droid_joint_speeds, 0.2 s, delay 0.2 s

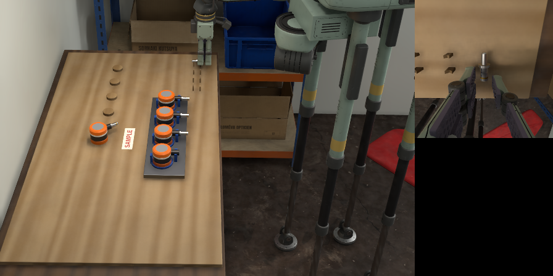R joints 116 95 -75 132 -76 98 -152, 448 -266 846, 0 0 -100, -18 -98 0, 23. Torso joints 575. Base. Camera 808 1553 1932, -16 -78 -61, -98 19 2

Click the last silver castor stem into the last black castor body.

[0.00, 0.00, 0.00, 0.00, 0.01, 0.00, 0.00, 0.81, 0.000, 0.000, 0.000, 0.00]
